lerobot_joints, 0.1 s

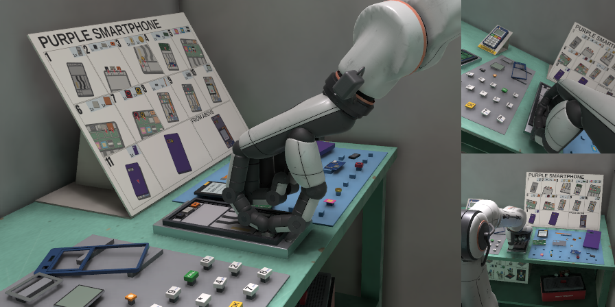R joints 0 -9 129 11 25 -14, 563 62 780, 4 18 -98, 100 -5 3, 0, tips 25 57 153, 28 73 155, 9 62 97, -14 58 86, -31 57 78. Torso joints 255. Base. Camera 281 654 1098, 47 -83 -30, -88 -47 -5
{"j1.pos": -0.3, "j2.pos": -8.7, "j3.pos": 128.8, "j4.pos": 11.2, "j5.pos": 25.0, "j6.pos": -13.7, "grip.pos": 0, "thumb_x.pos": 24.5, "thumb_y.pos": 56.7, "thumb_z.pos": 152.9, "index_x.pos": 28.1, "index_y.pos": 72.9, "index_z.pos": 155.1, "middle_x.pos": 8.9, "middle_y.pos": 61.7, "middle_z.pos": 97.3, "ring_x.pos": -14.0, "ring_y.pos": 58.0, "ring_z.pos": 86.2, "little_x.pos": -30.5, "little_y.pos": 57.2, "little_z.pos": 78.0, "t1.pos": 254.5, "forward.pos": 0.0, "left.pos": 0.0, "turn_left.pos": 0.0}

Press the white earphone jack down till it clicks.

{"j1.pos": -0.3, "j2.pos": -7.7, "j3.pos": 129.8, "j4.pos": 13.1, "j5.pos": 23.1, "j6.pos": -14.7, "grip.pos": 0, "thumb_x.pos": 27.6, "thumb_y.pos": 77.2, "thumb_z.pos": 142.9, "index_x.pos": 31.0, "index_y.pos": 53.8, "index_z.pos": 144.1, "middle_x.pos": 8.9, "middle_y.pos": 62.2, "middle_z.pos": 93.8, "ring_x.pos": -14.0, "ring_y.pos": 59.1, "ring_z.pos": 83.1, "little_x.pos": -30.5, "little_y.pos": 57.7, "little_z.pos": 75.5, "t1.pos": 253.8, "forward.pos": 0.0, "left.pos": 0.1, "turn_left.pos": 0.0}
